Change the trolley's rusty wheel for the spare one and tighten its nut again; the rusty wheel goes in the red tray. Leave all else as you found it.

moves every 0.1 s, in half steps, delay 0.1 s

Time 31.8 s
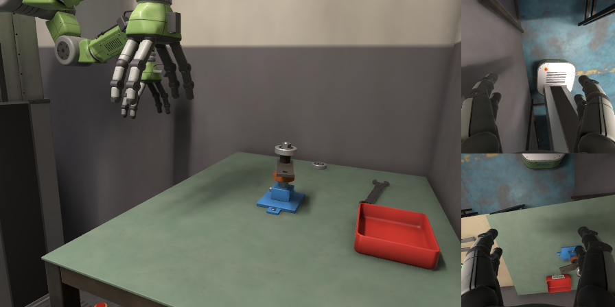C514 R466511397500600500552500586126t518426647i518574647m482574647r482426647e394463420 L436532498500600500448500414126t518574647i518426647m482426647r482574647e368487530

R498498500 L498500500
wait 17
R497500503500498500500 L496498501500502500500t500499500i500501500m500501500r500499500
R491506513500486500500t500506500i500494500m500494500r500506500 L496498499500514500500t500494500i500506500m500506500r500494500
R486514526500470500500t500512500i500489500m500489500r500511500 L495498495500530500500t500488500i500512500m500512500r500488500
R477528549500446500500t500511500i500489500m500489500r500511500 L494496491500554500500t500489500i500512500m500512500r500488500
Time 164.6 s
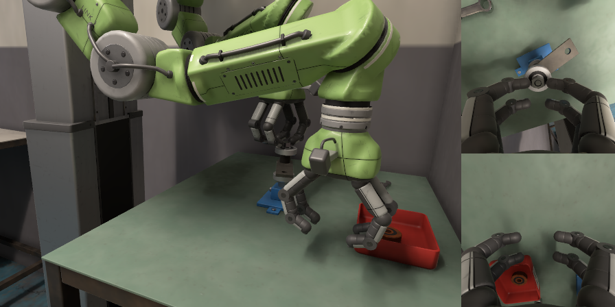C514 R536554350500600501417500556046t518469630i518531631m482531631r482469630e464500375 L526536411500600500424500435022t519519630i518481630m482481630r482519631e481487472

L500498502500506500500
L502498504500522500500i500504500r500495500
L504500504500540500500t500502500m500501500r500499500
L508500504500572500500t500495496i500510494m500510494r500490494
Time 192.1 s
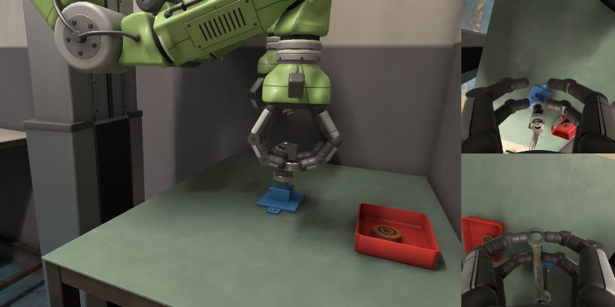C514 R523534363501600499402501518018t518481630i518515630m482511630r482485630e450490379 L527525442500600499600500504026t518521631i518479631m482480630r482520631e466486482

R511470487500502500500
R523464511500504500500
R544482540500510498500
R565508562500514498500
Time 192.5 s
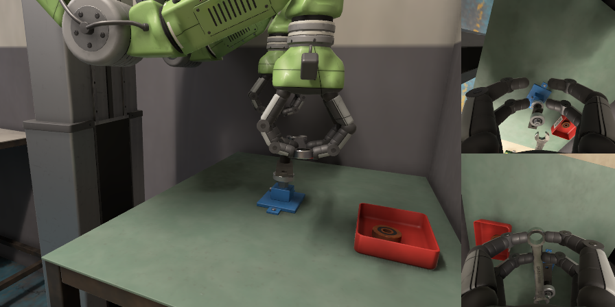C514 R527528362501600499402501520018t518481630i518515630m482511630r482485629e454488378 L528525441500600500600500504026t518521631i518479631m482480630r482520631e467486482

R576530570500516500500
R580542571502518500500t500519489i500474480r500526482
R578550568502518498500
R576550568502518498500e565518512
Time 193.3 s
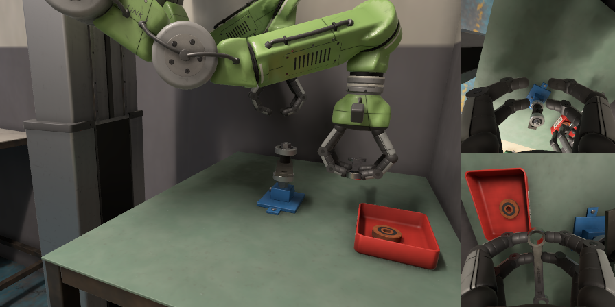C514 R559546390500600498410500544018t519481630i518516630m482512630r482485629e482495381 L528525441500600500600500504026t518521631i518479631m482480630r482520631e466486482

R574550568502518496500
R569552562502516496500t500518489i500473479
R550552545502512496500
R527552526e529490514
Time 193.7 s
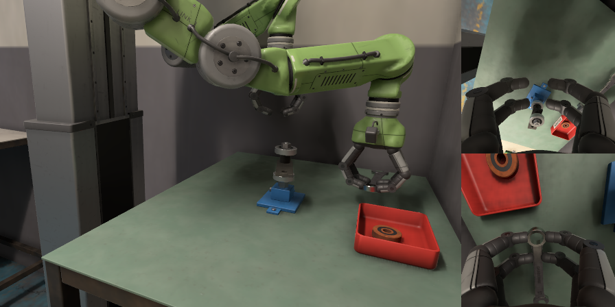C514 R574557404500600498416501554018t519481630i518516630m482511630r482485629e497495387 L528525441500600500600500504026t518521631i518479631m482480630r482520631e466486482

R507544510
R502532502
R498518498
hold
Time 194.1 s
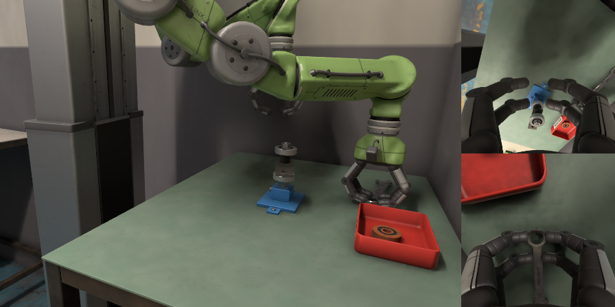C514 R577565406501600499417501555018t520481630i518516630m482512629r482485628e502493389 L528525441500600500600500504026t518521631i518479631m482480630r482520631e466485482

R498502498
hold
Rt499514492i500478485m500481487r500520489
Rt500505498i500491496m500492496r500508497
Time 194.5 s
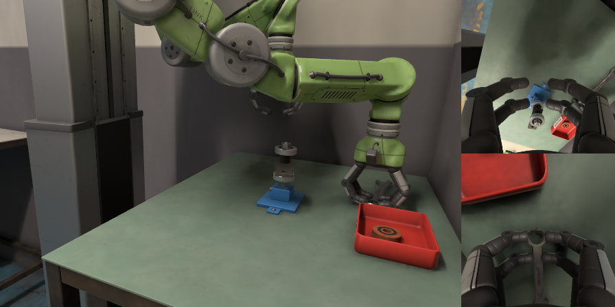C514 R577566406501600500417501555018t519481630i518516630m482512629r482485629e501494388 L528525441500600499600500504026t518521631i518479631m482480630r482520631e466485482

Rt500499500i500500501m500499500r500501500
Rt500499499i500501500m500501500r500499500
Rt500498499i500501500m500502500r500499500
R498498500t500498499i500502499m500502500r500498500
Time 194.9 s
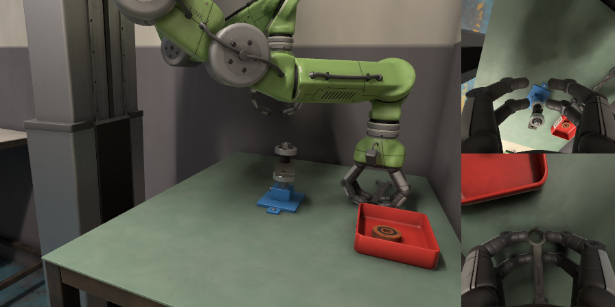C514 R577566406501600500417501555022t519479631i518517632m482513630r482485629e501494388 L528525441500600500600500504026t518521631i518479631m482480630r482520631e466485482

R498496500t500495500i500507499m500508500r500494500
R498480500t499490500i500512499m500515501r500488501
R496460498t499492500r500489501
R482432495t499497500i500506500r500492501
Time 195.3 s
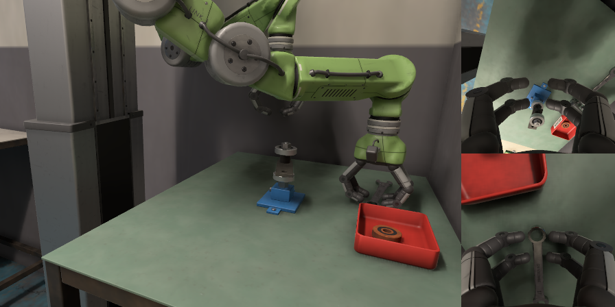C514 R577563406501600499417501556037t519472630i518525631m482522630r482477630e501494389 L528525441500600499600500504026t518521631i518479631m482480630r482520631e466485482

R466410490m500504500
R457396486
R453398485m500501500
R463422488
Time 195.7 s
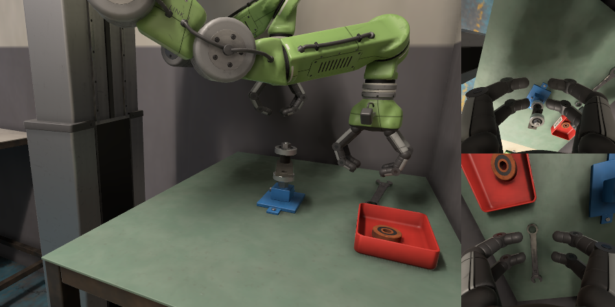C514 R570545404502600500417502556042t518471630i518529631m482528631r482472630e495492387 L528525441500600499600500504026t518521631i518479631m482480630r482520631e466485482

R474450493r500499500
R488474495
hold
hold
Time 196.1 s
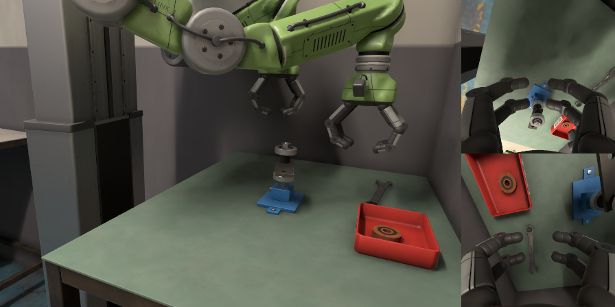C514 R566535402502600499417502556042t518471630i518529631m482529631r482471630e491489386 L528525441500600500600500504026t518521631i518479631m482480630r482520631e466485482

hold
hold
hold
hold
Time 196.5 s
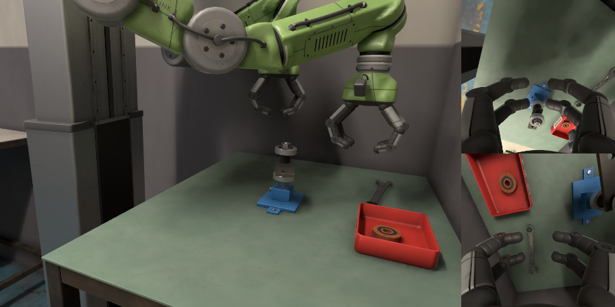C514 R566535402501600499417501555042t518471630i518529631m482529631r482471630e492489386 L528525441500600500600500504026t518521631i518479631m482480630r482520631e466485482

hold
hold
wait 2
R496498500500502500500
hold
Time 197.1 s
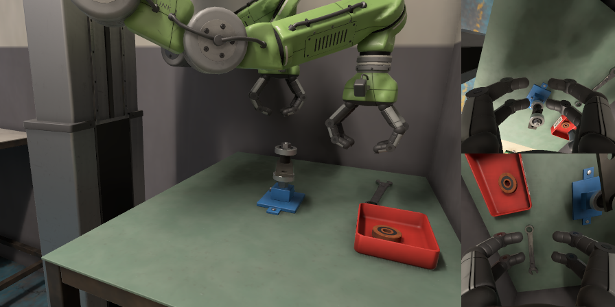C514 R566535402501600499417501556042t518471630i518529631m482529631r482471630e492489386 L528525441500600500600500504026t518521631i518479631m482480630r482520631e466485482

hold
hold
hold
hold
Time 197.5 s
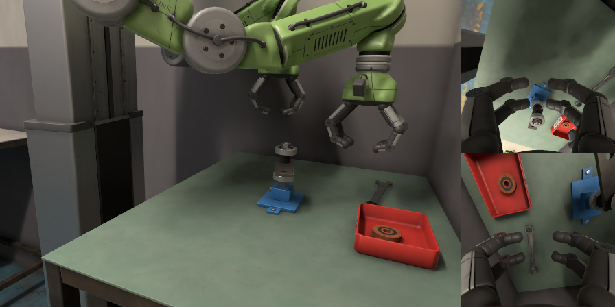C514 R566535402501600499417501556042t518471630i518529631m482529631r482471630e492489386 L528525441500600500600500504026t518521631i518479631m482480630r482520631e466485482

done
